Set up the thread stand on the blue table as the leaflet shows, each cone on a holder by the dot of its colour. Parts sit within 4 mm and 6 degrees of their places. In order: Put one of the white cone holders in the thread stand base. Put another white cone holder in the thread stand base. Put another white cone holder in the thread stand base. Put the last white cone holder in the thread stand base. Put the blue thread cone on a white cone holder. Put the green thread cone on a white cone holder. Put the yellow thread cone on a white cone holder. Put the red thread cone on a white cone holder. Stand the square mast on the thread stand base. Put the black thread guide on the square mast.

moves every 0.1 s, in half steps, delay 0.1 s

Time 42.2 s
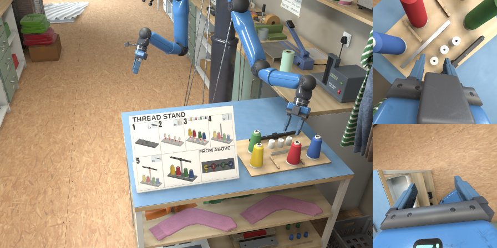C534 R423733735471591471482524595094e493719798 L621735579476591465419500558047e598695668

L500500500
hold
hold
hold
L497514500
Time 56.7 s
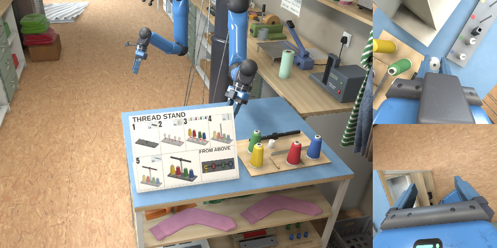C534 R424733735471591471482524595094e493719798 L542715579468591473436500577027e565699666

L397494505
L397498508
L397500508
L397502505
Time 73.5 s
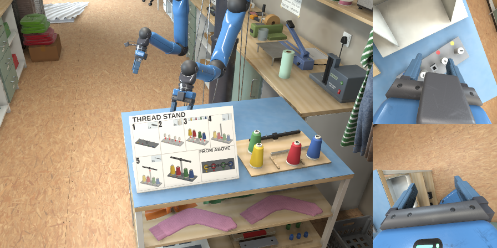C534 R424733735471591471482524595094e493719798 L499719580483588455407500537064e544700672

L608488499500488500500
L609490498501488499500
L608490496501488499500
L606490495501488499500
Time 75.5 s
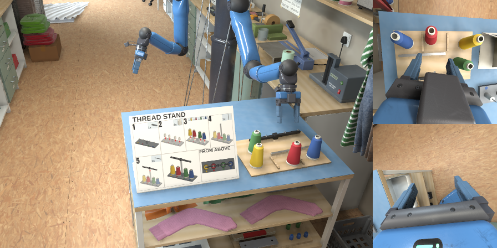C534 R424733735471591471482524595094e493719798 L617713565504588453400499491064e591692661

L598508469500492500500
L592512469500494500500
L577516473499494499500
L551518478
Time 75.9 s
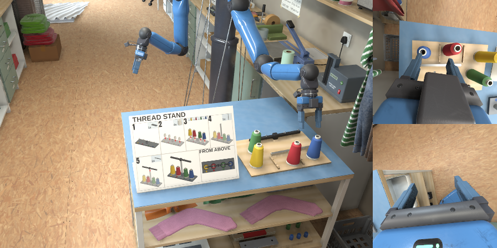C534 R424733735471591471482524595094e493719798 L638716558506589454401499485064e601680655

L529516486499498499500
L510508493
hold
hold
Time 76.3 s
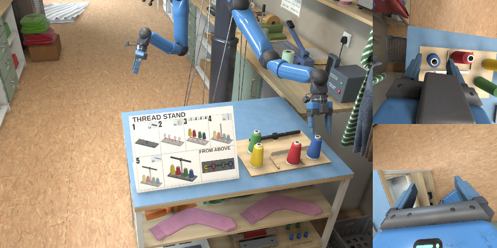C534 R424733735471591471482524595094e493719798 L644719555507588453401500484064e603677653

hold
hold
L499518499
L499536499
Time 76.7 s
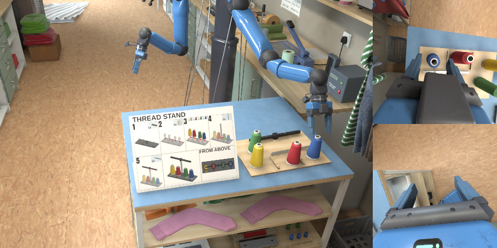C534 R424733735471591471482524595094e493719798 L644720555507588453401500484064e603677653

L499550499
L499556499
L500548500
L500534500
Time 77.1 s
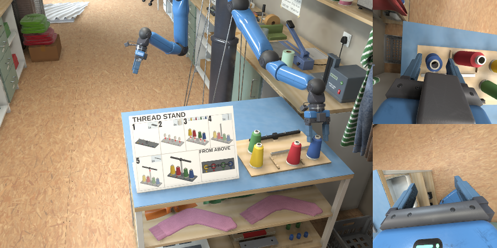C534 R424733735471591471482524595094e493719798 L643733555507588453401500484064e603677654

L500518500
L499506501
hold
hold
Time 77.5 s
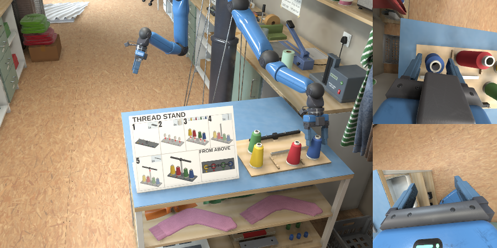C534 R423733735471591471482524595094e493719798 L643734555508588453401500484064e603677654

hold
L500500500501500499460
L500500500501500499460
L500498500500500500460
L501498501500500500460
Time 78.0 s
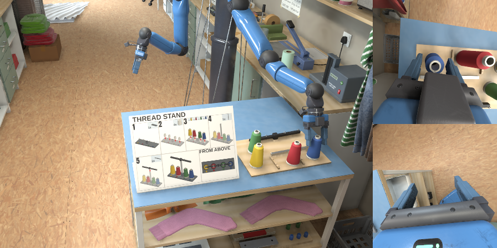C534 R424733735471591471482524595094e493719798 L643734555508588454401500484047e603677653

L501500501500500500460
L500500500500500500490
L500488500500500500490
L499468501500500500490
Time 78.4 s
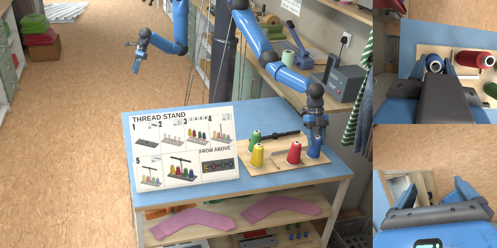C534 R424733735471591471482524595094e493719798 L643734555508588454401500484045e603677654

L489448511500502500500
L470436529500504500500
L450438543500504500500
L434448550500506500500
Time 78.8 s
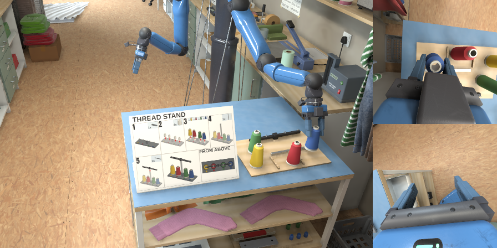C534 R424733735471591471482524595094e493719798 L637721561507588453401500486045e599686659

L424462551501508501500
L417472550501508501500
L413476548500508500500
L412480547500510500500
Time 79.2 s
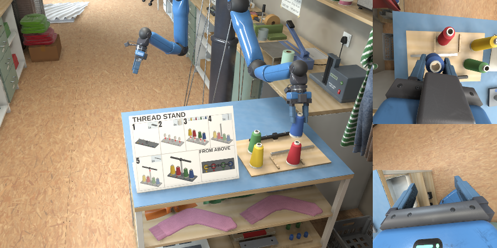C534 R424733735471591471482524595094e493719798 L620714572505588453400501492045e590697667

L410484545501510501500
L409486541501510501500
L406488538501510501500
L405490537501510501500
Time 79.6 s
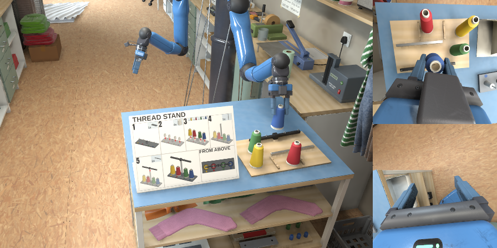C534 R424733735471591471482524595094e493719798 L600710582501588453400500499045e582703673

L405492537500512500500
L405492534500512500500
L402494531500510503500
L401496529500510503500
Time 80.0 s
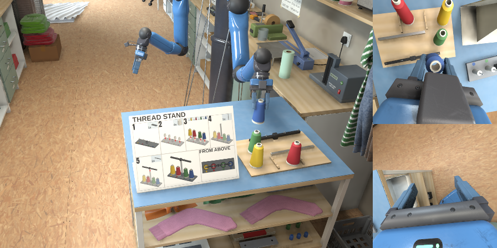C534 R424733735471591471482524595094e493719798 L579709589497588453400500507045e574708678

L401496527500510500500
L401496524500510500500
L401500521501510501500
L402500520501510501500
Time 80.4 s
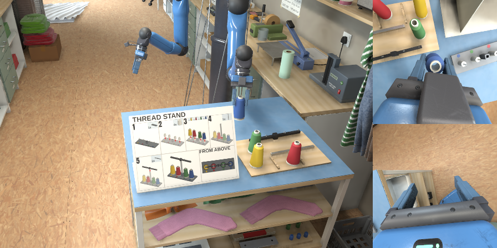C534 R423733735471591471482524595094e493719798 L557708595493588453401500514045e565710682

L402502517500508500500
L401506513500508500500
L402510508500508500500
L408514503499506501500
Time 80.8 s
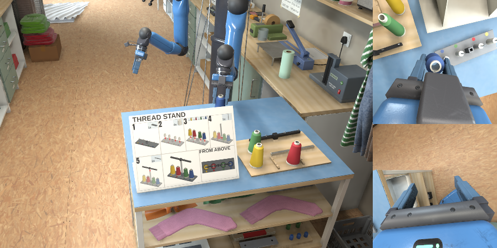C534 R424733735471591471482524595094e493719798 L535710598491588454402501520045e557710684

L428520500499504501500
L455524496
L479522498501502501500
L494510500
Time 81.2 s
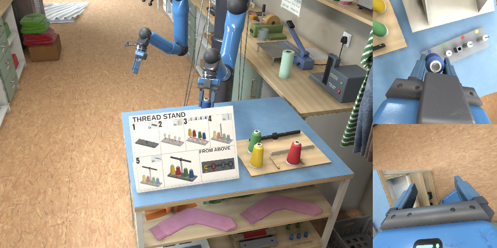C534 R423733735471591471482524595094e493719798 L523715598490588454402500522045e554710685

L500502500
hold
hold
hold
L501508501
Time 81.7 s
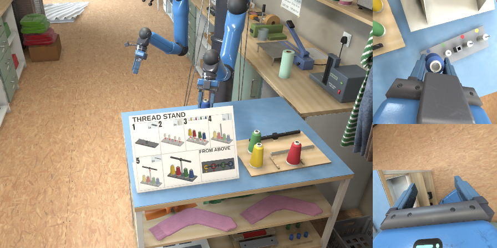C534 R423733735471591471482524595094e493719798 L523715598489588454403500522045e554710685

L501518501
L501526501
L501532501
L501540501
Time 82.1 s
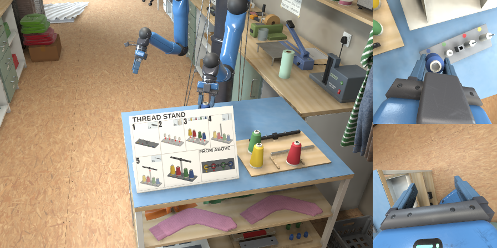C534 R424733735471591471482524595094e493719798 L523721598489588454403500522045e555711688

L501542501
L500538500
L500534500
L500526500
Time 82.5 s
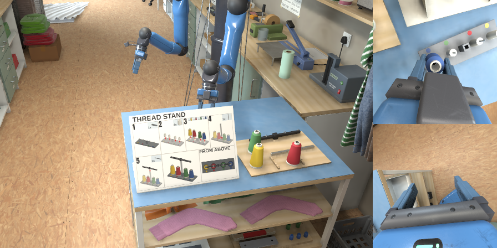C534 R423733735471591471482524595094e493719798 L523730598489588454403500522045e556713692

L501518501
L501510501
L500504500
hold
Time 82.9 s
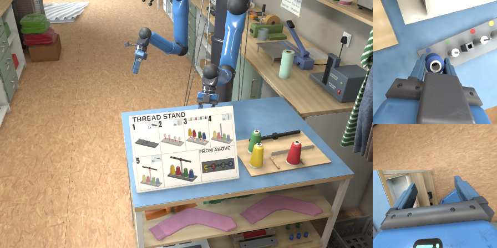C534 R423733735471591471482524595094e493719798 L524733598489588454403500522045e557713693

L500502500
hold
L500502500500500500500
L500504500500500500519
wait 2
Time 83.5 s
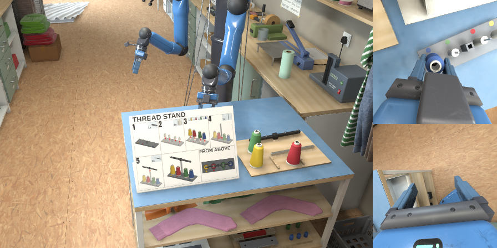C534 R424733735471591471482524595094e493719798 L524733598490588454403500522051e557713693

hold
hold
hold
L501494501
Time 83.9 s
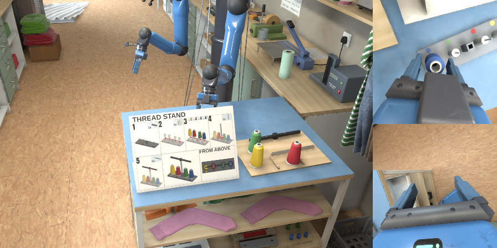C534 R423733735471591471482524595094e493719798 L524733598490588454403500522064e557713693

L500474500
L501450499
L511430492
L527424482501498499500
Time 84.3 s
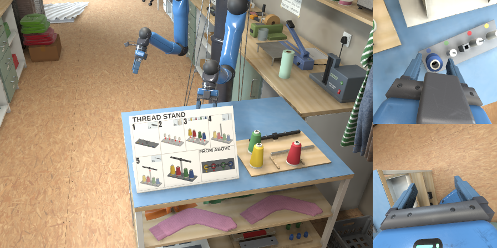C534 R423733735471591471482524595094e493719798 L525723597489588454403500522064e556712689

L554444467503496500500
L577468453503496500500
L590484446503494500500
L591492445503494500500
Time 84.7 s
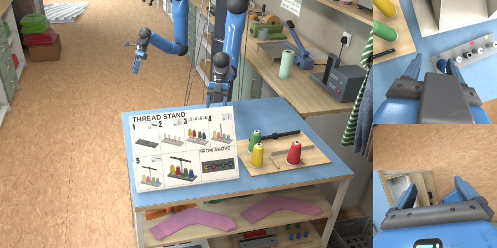C534 R423733735471591471482524595094e493719798 L540715588491589456402500519064e559707678

L590496446501492499500
L589496448501492499500
L589498448501494499500
L589502445501494499500
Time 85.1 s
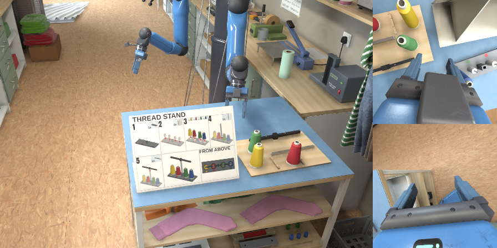C534 R423733735471591471482524595094e493719798 L560714575494590457401500514064e566702669

L587508446501494499500
L580512453501494499500
L559518466
L537520478500498500500
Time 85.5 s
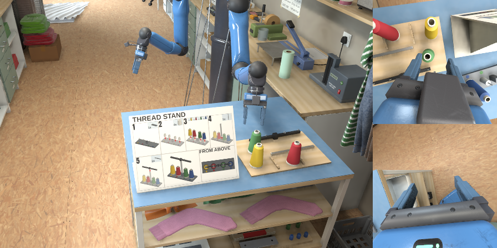C534 R424733735471591471482524595094e493719798 L577717565496591458401500510064e573696662

L516512490
L503504497
hold
hold
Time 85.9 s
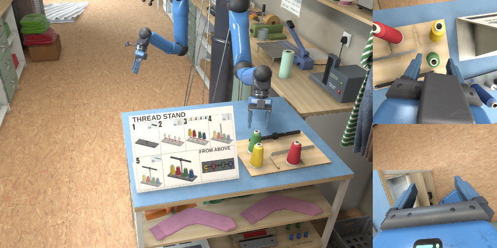C534 R423733735471591471482524595094e493719798 L579719563496591458400500510064e574696662

L501500501
hold
hold
hold
L500516500
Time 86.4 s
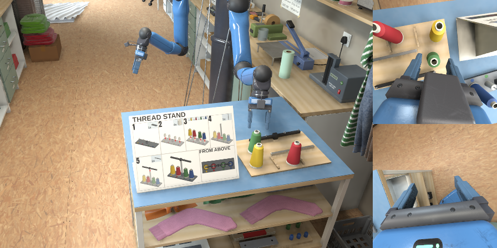C534 R424733735471591471482524595094e493719798 L579719563496591458400500510064e574696662

L500536500
L500552500
L500556500
L501550501
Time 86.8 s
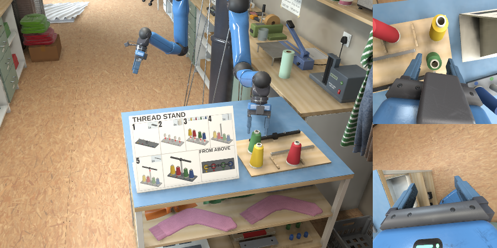C534 R424733735471591471482524595094e493719798 L579730563496591458400500510064e574698664

L501534501
L501518501
L499506501
hold
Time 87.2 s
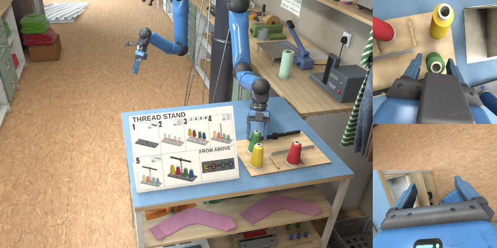C534 R424733735471591471482524595094e493719798 L579735563496591458400500510064e574699666

L500500500
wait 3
L500500500500500500460
L500500500500500500460
L500498500500500500460
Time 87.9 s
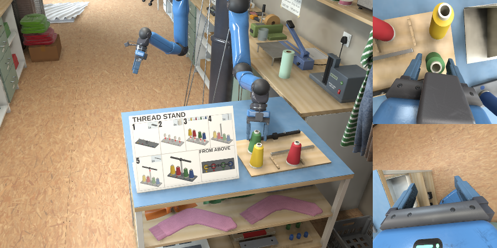C534 R424733735471591471482524595094e493719798 L579735563496591458400500510060e574699666

L500498500500500500460
L500500500500500500460
L500500500500500500490
L500488500500500500490
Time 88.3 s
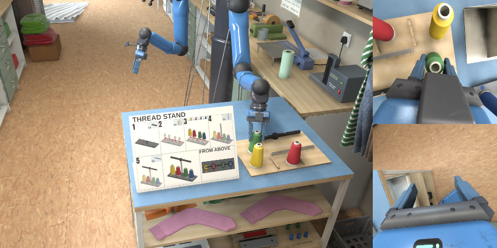C534 R424733735471591471482524595094e493719798 L579735563496591458400500510045e574699665

L500466500497500500490
L497438506490502498500
L493416513483502497500
L481408524479504495500
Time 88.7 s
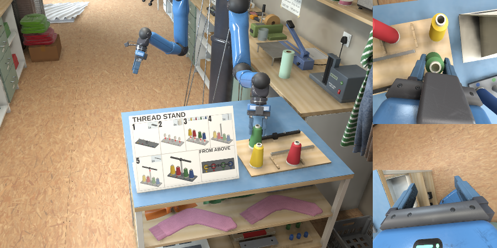C534 R424733735471591471482524595094e493719798 L578723564497588452401502511045e573700667

L468408533476506495500
L454420542477508497500
L440432547479510498500
L427444548480510500500
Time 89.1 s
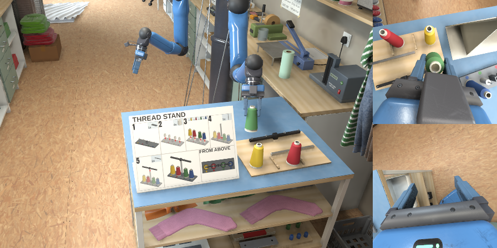C534 R424733735471591471482524595094e493719798 L569704574496578437401507516045e570706675

L419456548484512501500
L412466547491514503500
L406474544496514504500
L402484539501516504500
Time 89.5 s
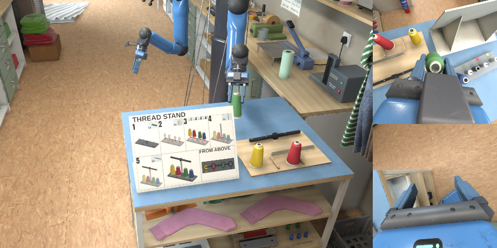C534 R424733735471591471482524595094e493719798 L550696584488572432403507524045e564709681

L399492534508518503500
L398500529513518502500
L398510524517516500500
L398522518521514499500
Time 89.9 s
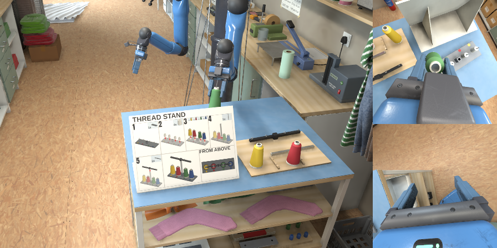C534 R424733735471591471482524595094e493719798 L528697591479578441407503537045e556708680

L402530511524514496500
L414544503523512495500
L431560497521510493500
L455564496517508495500
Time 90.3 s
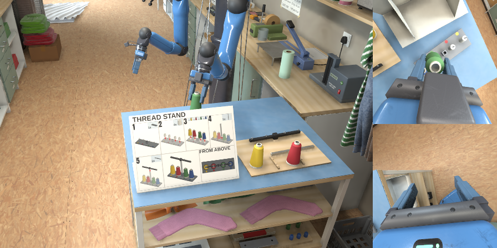C534 R423733735471591471482524595094e493719798 L508707592479588458411500545045e547703675

L480554497510504496500
L496536499506502497500
L501514501
L501502501
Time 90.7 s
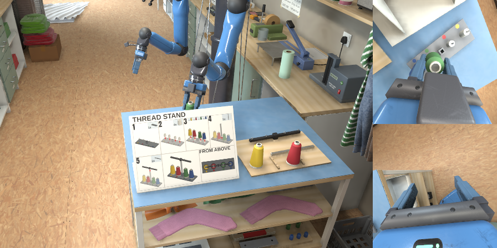C534 R424733735471591471482524595094e493719798 L505715592480591463412500547045e546703676

hold
hold
hold
L501506501
L500516503499500499500
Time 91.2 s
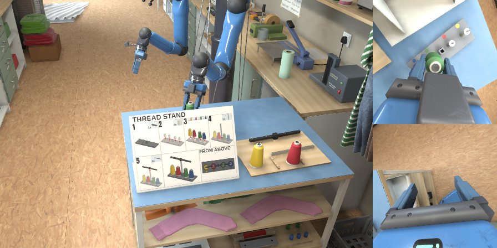C534 R423733735471591471482524595094e493719798 L505716592480591463412500547045e547703676

L500528503
L500534500
L500540500
L501542501
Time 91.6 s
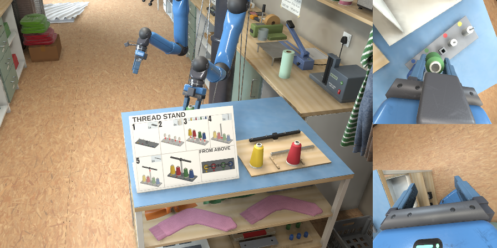C534 R423733735471591471482524595094e493719798 L505723592481591463412501547045e548705679

L501540501
L501534501
L500524500
L499516501
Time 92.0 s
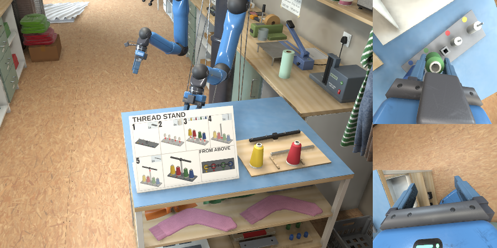C534 R424733735471591471482524595094e493719798 L506731592481591463412501547045e549707681

L499510501
L501506501
hold
hold
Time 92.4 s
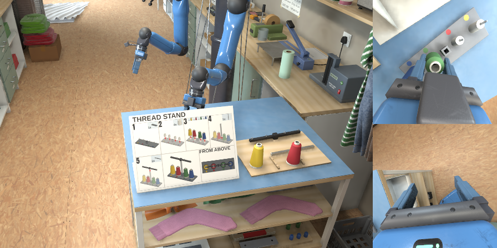C534 R423733735471591471482524595094e493719798 L505733592480591462412500547045e549707682

L500504500
hold
L500500500500500500500
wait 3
L500500500500500500519
hold
hold
